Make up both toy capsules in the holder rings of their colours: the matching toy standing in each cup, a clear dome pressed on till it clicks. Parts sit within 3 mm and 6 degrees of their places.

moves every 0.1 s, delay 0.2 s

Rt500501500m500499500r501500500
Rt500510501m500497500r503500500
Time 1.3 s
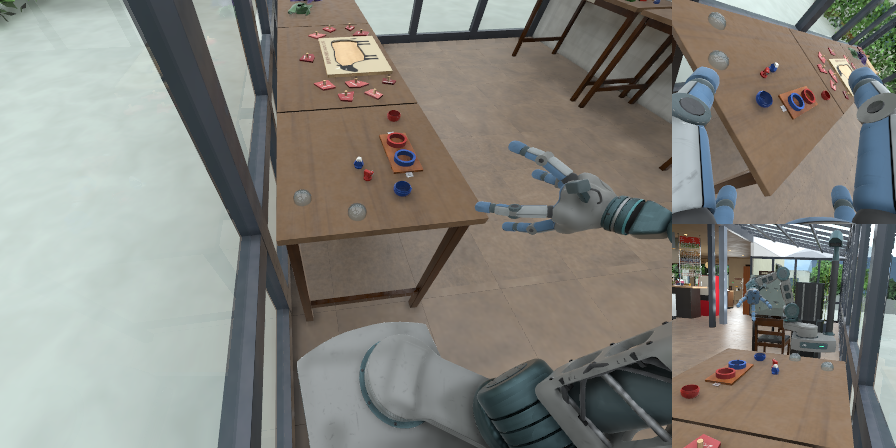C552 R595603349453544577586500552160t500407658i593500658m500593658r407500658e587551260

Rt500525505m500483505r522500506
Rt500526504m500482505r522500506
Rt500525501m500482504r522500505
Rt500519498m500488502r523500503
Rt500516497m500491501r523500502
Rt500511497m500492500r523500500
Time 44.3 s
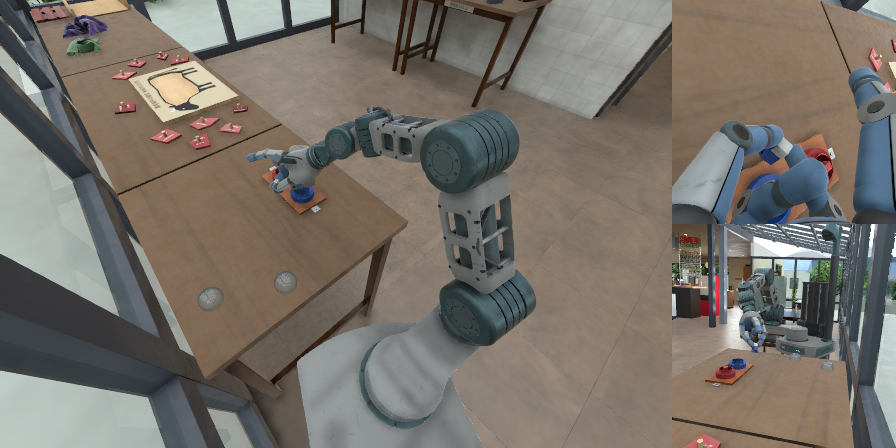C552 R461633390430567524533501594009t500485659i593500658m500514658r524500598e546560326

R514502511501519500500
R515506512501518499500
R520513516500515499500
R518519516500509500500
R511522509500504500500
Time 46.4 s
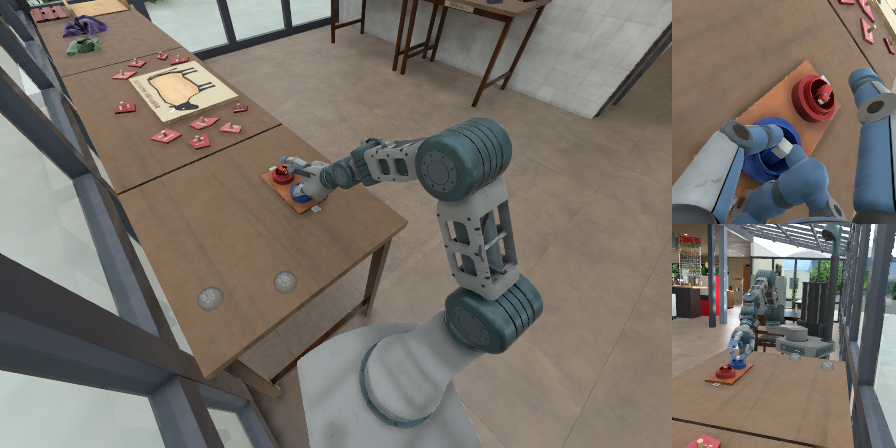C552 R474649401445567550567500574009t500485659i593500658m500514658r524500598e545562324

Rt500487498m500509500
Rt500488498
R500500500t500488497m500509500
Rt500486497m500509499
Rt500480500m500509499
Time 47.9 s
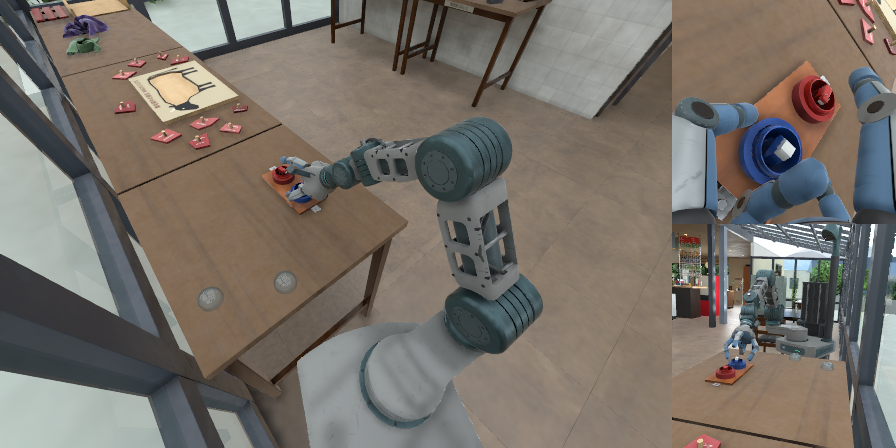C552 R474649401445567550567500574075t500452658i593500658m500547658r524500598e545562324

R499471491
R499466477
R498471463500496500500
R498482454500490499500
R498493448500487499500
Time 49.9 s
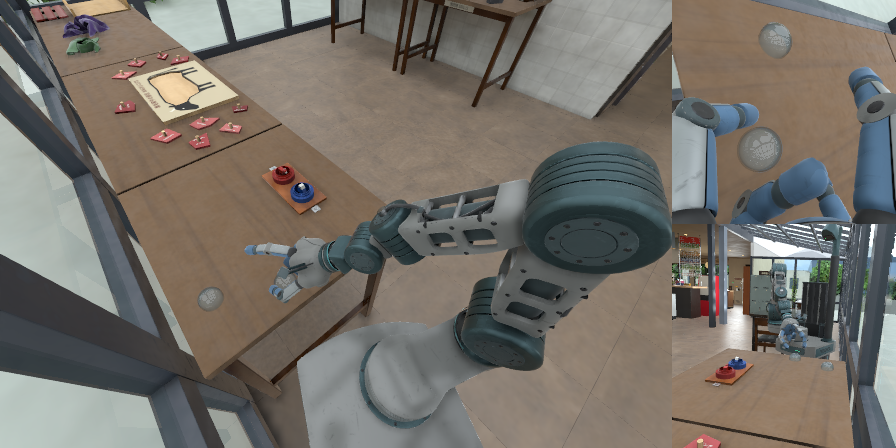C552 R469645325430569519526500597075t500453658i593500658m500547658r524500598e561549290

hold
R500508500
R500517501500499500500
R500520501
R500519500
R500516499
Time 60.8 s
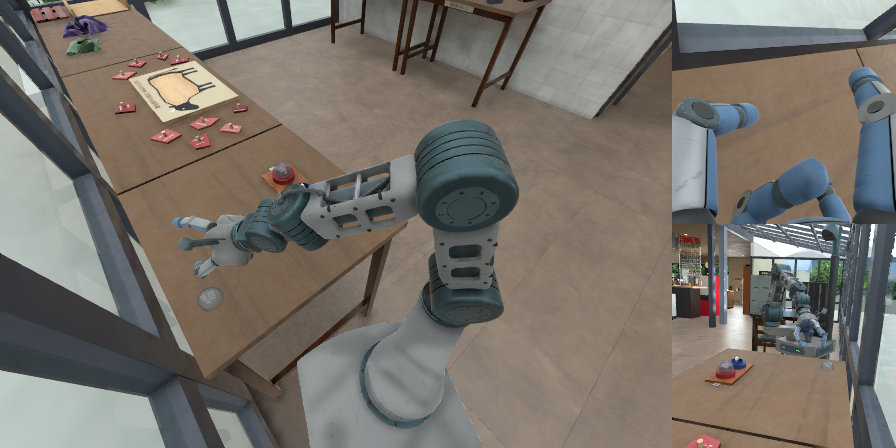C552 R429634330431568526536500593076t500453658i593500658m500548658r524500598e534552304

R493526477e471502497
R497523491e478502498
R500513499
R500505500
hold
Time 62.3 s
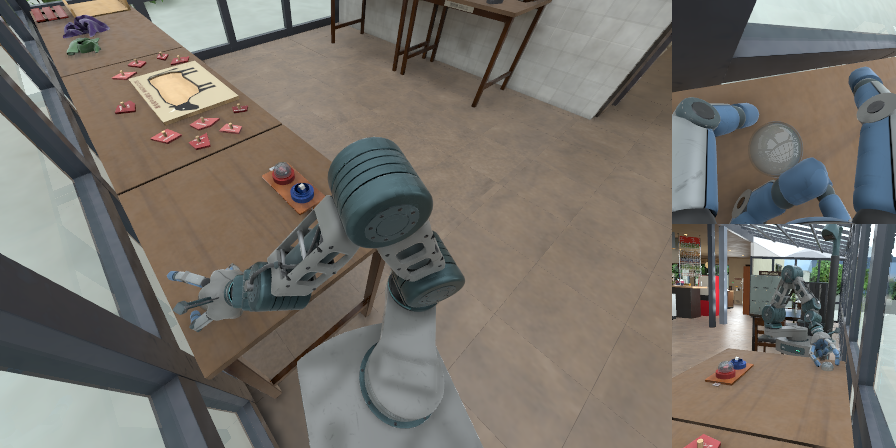C552 R424657314431568524533500594076t500453658i593500658m500548658r524500598e512556301

hold
Rt500517500m500487500
hold
Rm500487500
Rm500491500
Rt500503499m500489499
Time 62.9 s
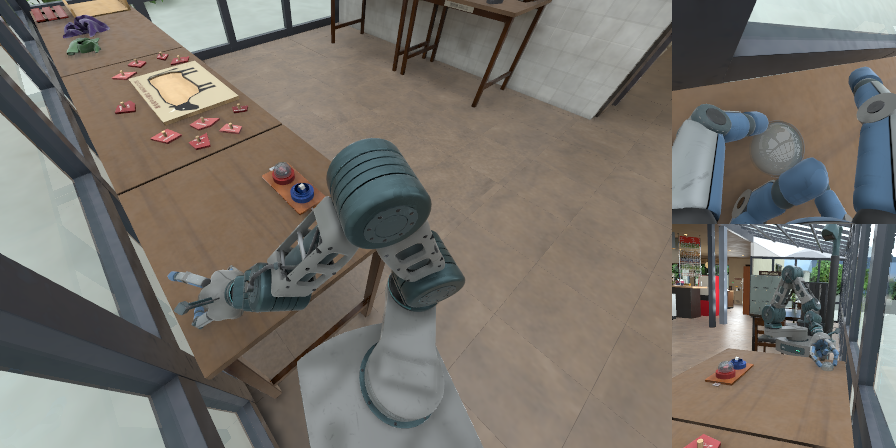C552 R424657314431568524533500594051t500467658i593500658m500538658r524500598e512556301

Rt500505498m500485497
Rt500507497m500484496
Rt500509496m500482494
Rt500512496m500481493
Rt500514495m500482493
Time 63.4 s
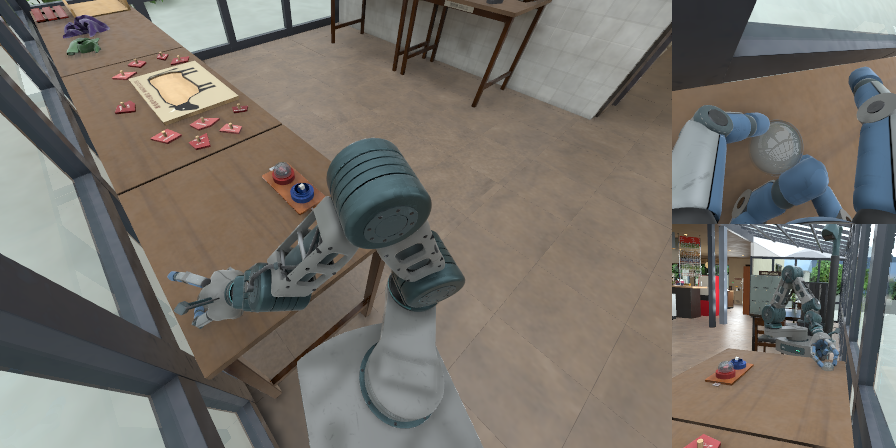C552 R424657314431568524533500594047t500467658i593500658m500532659r524500598e512556301

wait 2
R500489500
R500475501
R502461505
R506455510
R512459522500502500500
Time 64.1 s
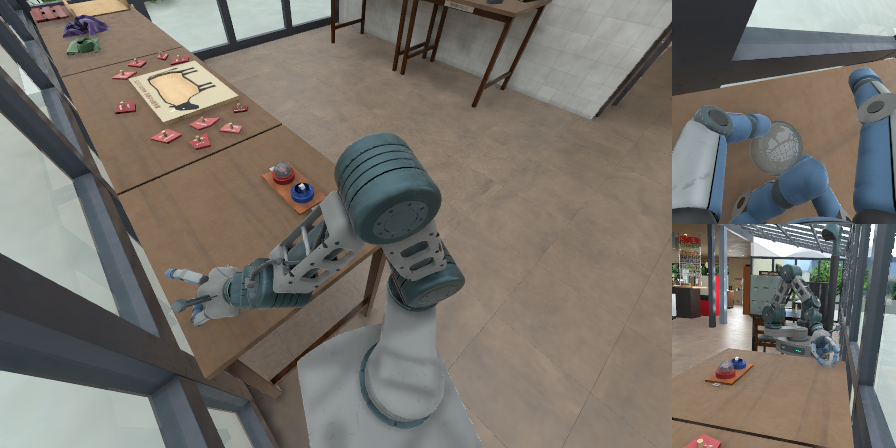C552 R424652314431568524533500594045t500468657i593500658m500532659r524500598e516554302

R518468533500504500500
R523481542500506500500
R526492546500507500500
R527498547500507500500
R526500547500507500500
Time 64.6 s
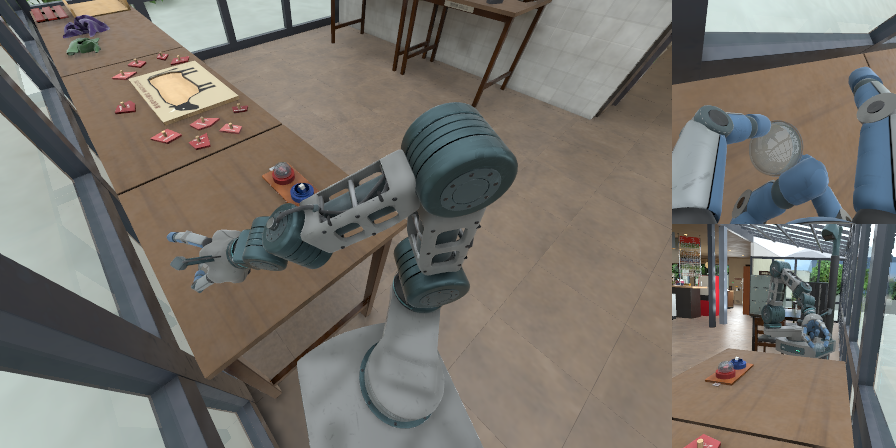C552 R431634327432568528538500593045t500468657i593500658m500532659r524500598e534549307

R527500548500507500500
R527500548500506500500
R527500547500506500500
R526500547500506500500
R526501547500506500500
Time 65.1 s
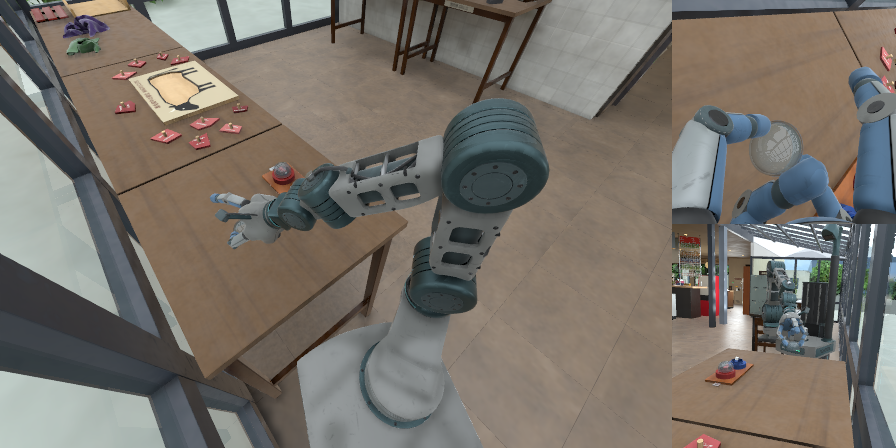C552 R446633352436568535549500587045t500468657i593500658m500532659r524500598e544548308

R527500548500507500500
R527500547500507500500
R526500547500507500500
R526502547500508500500
R526505546500509500500
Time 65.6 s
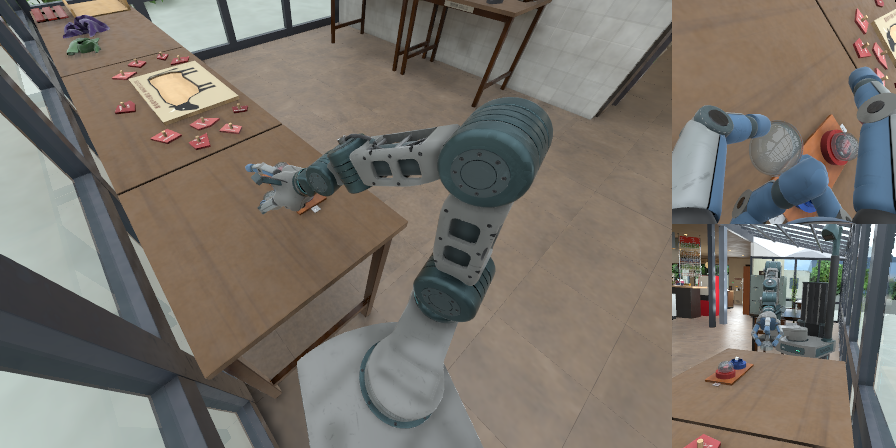C552 R460633378441568542559500581045t500468657i593500658m500532659r524500598e546549312

R523514541500506500500
R519522533
R512525520
R505521508
R500512500
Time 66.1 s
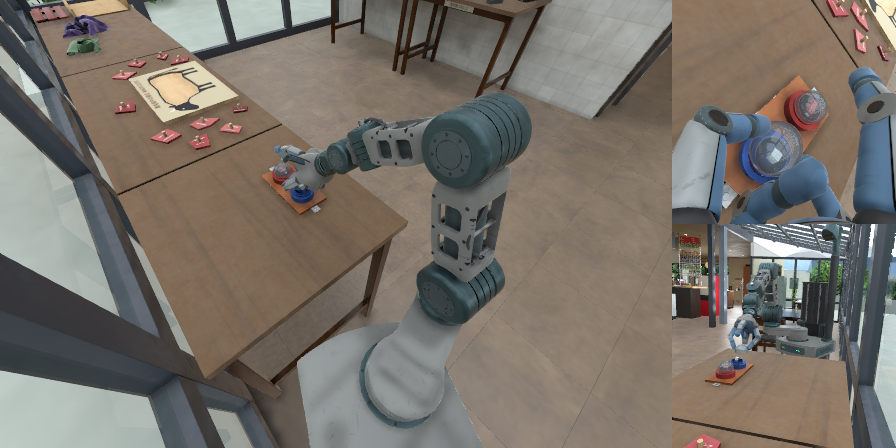C552 R473639400446569548567501574045t500468657i593500658m500532659r524500598e544552322

R500504499
hold
hold
hold
R500501500
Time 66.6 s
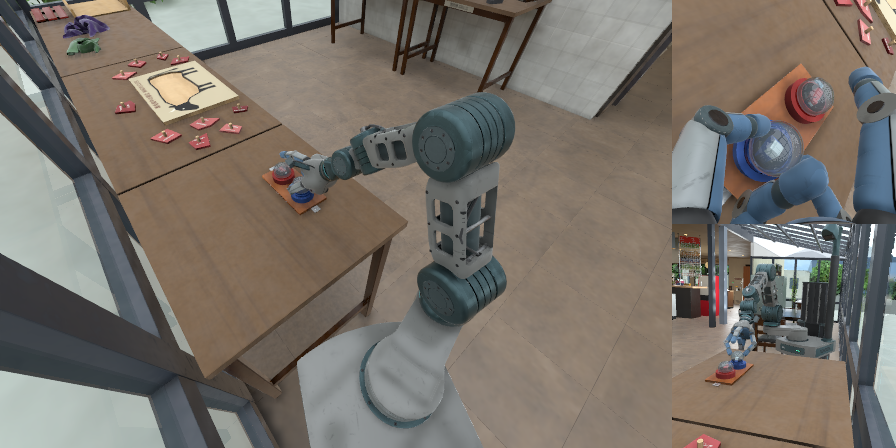C552 R475645402446569548567500574046t500468657i593500658m500533659r524500598e542554325

R500503501
R500505501
R500505501501500500500
R500505500
R500505499
R500505500
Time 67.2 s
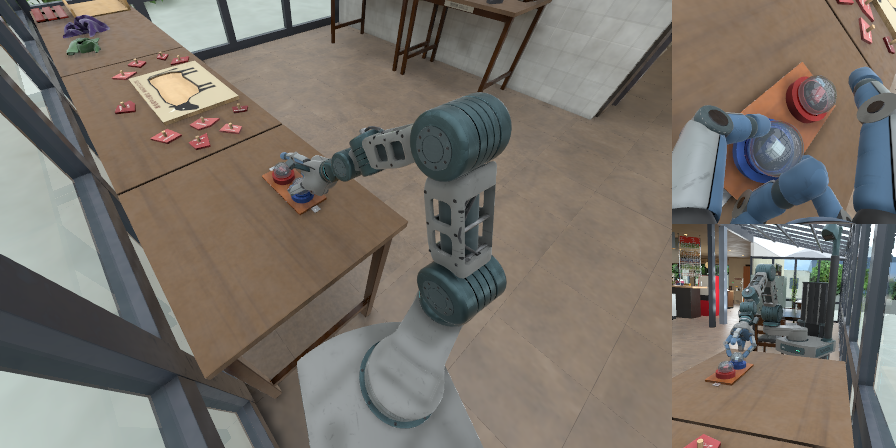C552 R475647402446568549567500574046t500468657i593500658m500533659r524500598e542555327

R500505500
R500506500
R500508500t500502500m500495497
R501510500t500504500m500492496
R501511500t500505500m500490495
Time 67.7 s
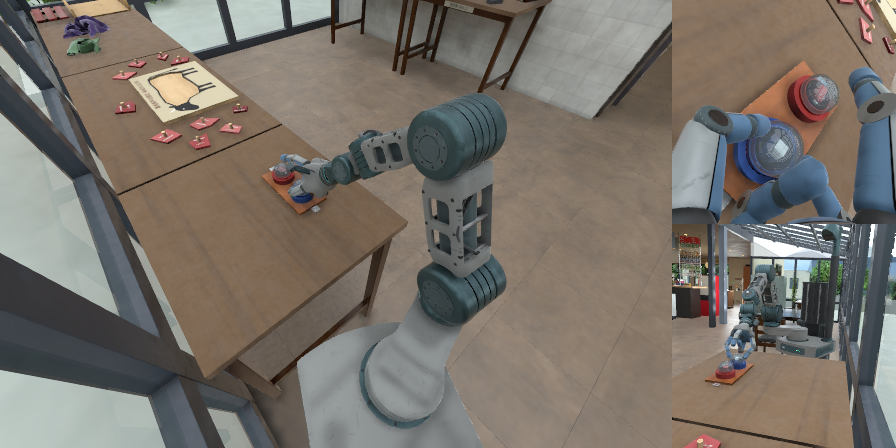C552 R474648402445568550567500574046t500468657i593500658m500534659r524500598e541555328

R501512500t500507499m500485494
R501514500t500510498m500482494
R501514500t500512497m500484496
R500501500499500499500
hold
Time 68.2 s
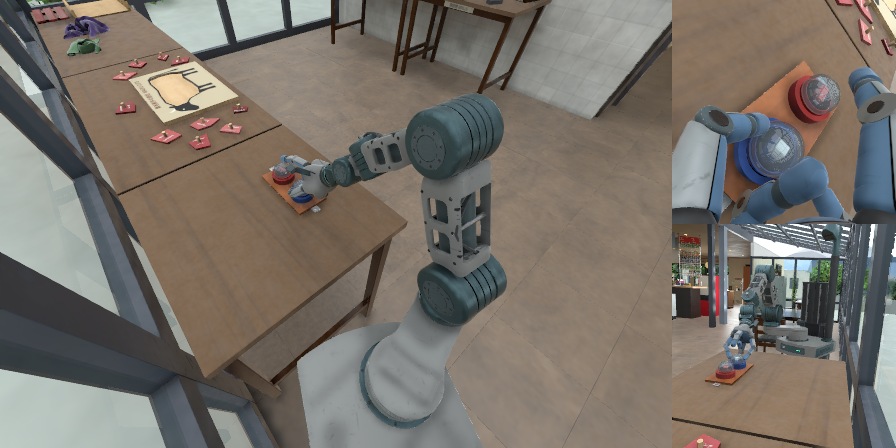C552 R474649403445567550567500575048t500467659i593500658m500534657r524500598e540556329

hold
hold
R500503501
hold
R501503500499501499500t500479499m500514500
Rt500482498m500513500
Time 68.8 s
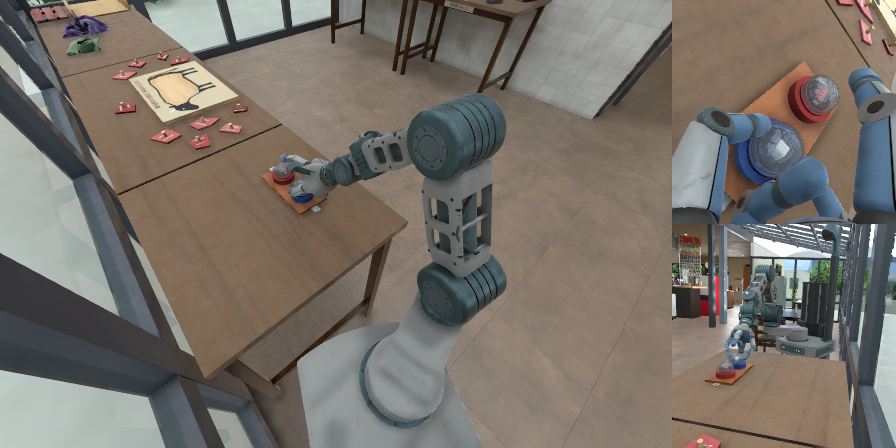C552 R474648402445567549567500575047t500468659i593500658m500534658r524500598e541555328

R500503500499500499500t500484497
Rt500489498m500509499
Rt500498500m500503499
Rt500502502m500500499
Rt500505501m500499500
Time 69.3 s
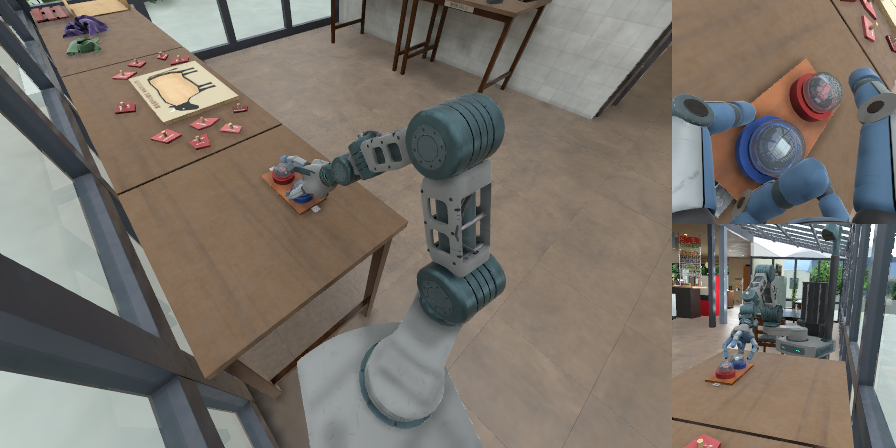C552 R475649402446568549567500574082t500447656i593500658m500548658r524500598e541555328

Rt500504501
Rt500502500
hold
hold
R500489500
R500477499
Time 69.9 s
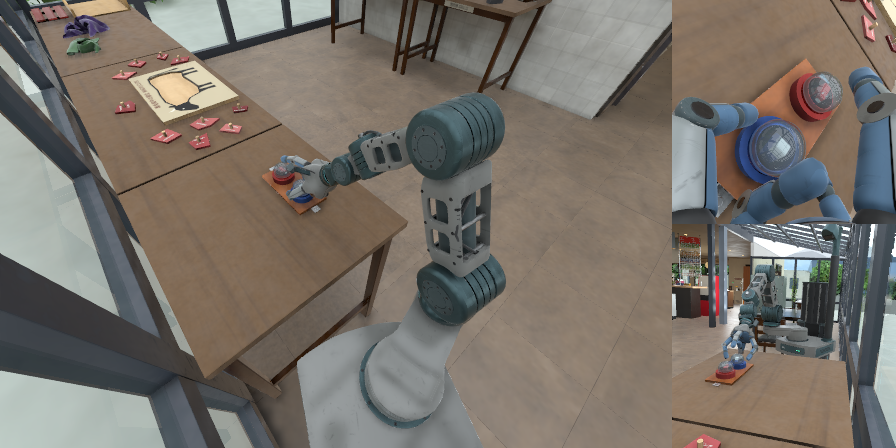C552 R475649402446568549567500574076t500452658i593500658m500548657r524500598e541555328

R500464496
R499457493
R498455487
R497460483
R497470483
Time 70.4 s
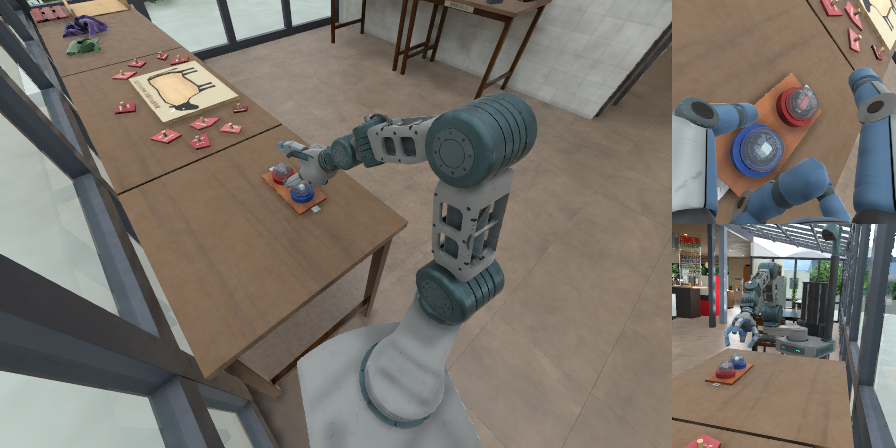C552 R474633400446568549567500574076t500452658i593500658m500548658r524500598e545551320

R497481486
R498491493
hold
R500500500
hold
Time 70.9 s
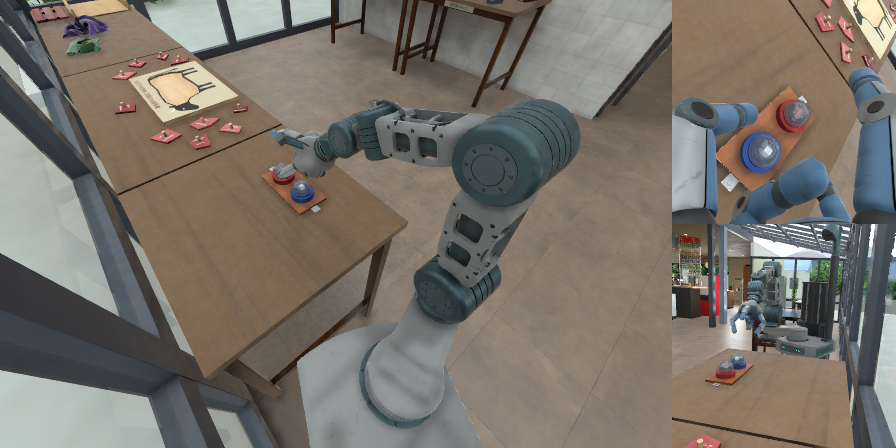C552 R473622393446568549567500574076t500452658i593500658m500548658r524500598e550549310

hold
hold
hold
hold
hold
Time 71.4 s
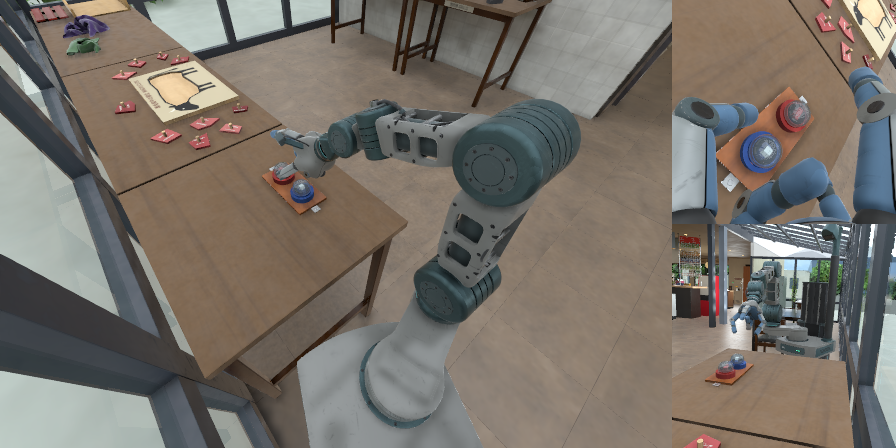C552 R473622393446568549567500574076t500452658i593500658m500548658r524500598e550549310

hold
hold
hold
hold
hold
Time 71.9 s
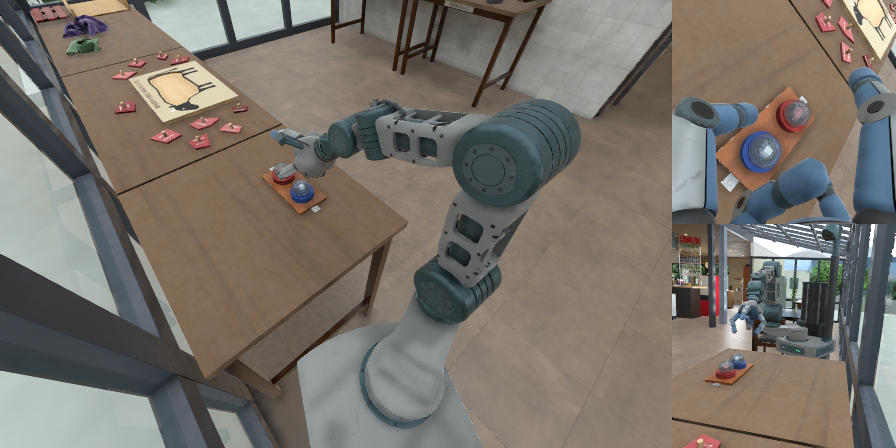C552 R473622393446568549567500574076t500452658i593500658m500548658r524500598e550549310

done
